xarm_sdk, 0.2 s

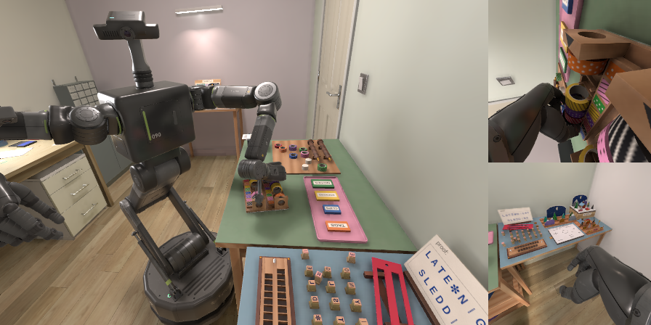R 380 -415 283, 12 45 -88, 97 -26 0, 21, tips 15 21 125, 15 71 125, 6 43 75, -10 40 66, -21 39 60. L 403 262 41, -54 55 -64, -71 -70 0, 24, tips 15 -20 124, 15 -72 125, 6 -45 63, -10 -43 56, -22 -42 51. Base. Camera 847 -412 547, -59 66 -46, 76 64 -6
right.set_servo_cartesian([379.9, -414.5, 283.4, -179.8, -28.1, 74.9])
right.set_gripper_position(186)
right.move_thumb(14.5, 21.4, 124.9)
right.move_index(15.4, 71.5, 125.1)
right.move_middle(6.3, 43.2, 74.6)
right.move_ring(-9.8, 39.9, 66.3)
right.move_little(-21.5, 39.1, 60.0)
left.set_servo_cartesian([402.6, 261.7, 41.4, -179.9, 50.0, -45.4])
left.set_gripper_position(210)
left.move_thumb(15.1, -19.8, 124.2)
left.move_index(14.7, -72.2, 125.1)
left.move_middle(6.2, -44.7, 62.7)
left.move_ring(-9.8, -42.6, 56.0)
left.move_little(-22.1, -42.1, 50.7)
base.move(0.0, 0.0, 0.0)

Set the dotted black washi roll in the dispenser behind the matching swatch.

right.set_servo_cartesian([379.3, -413.9, 283.8, -179.9, -28.0, 74.9])
right.set_gripper_position(183)
right.move_thumb(14.4, 21.5, 124.9)
right.move_index(15.5, 71.1, 125.2)
right.move_middle(6.3, 43.2, 74.7)
right.move_ring(-9.8, 39.9, 66.4)
right.move_little(-21.2, 39.1, 60.2)
left.set_servo_cartesian([401.7, 262.7, 36.7, -180.1, 49.0, -45.6])
left.set_gripper_position(76)
left.move_thumb(16.0, -35.1, 121.1)
left.move_index(16.8, -56.8, 121.4)
left.move_middle(6.2, -44.7, 62.6)
left.move_ring(-9.9, -42.7, 55.9)
left.move_little(-21.8, -42.1, 50.5)
base.move(-0.1, -0.1, 0.0)
